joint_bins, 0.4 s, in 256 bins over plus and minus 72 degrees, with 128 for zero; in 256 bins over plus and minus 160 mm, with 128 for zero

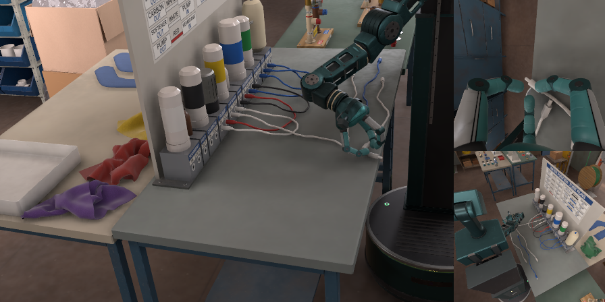R joints 44 47 25 70 -102 74, 523 -177 26, 18 56 -81, -44 -69 -57, 22, tips 0 -19 136, 17 10 137, -17 10 137. Torso joints 701. Base. Camera 1892 -17 850, -79 -34 -50, -33 94 -12

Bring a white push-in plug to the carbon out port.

128 132 116 127 131 121 38 128 128 128 128 128 128 128 128 128 128 128 128 128
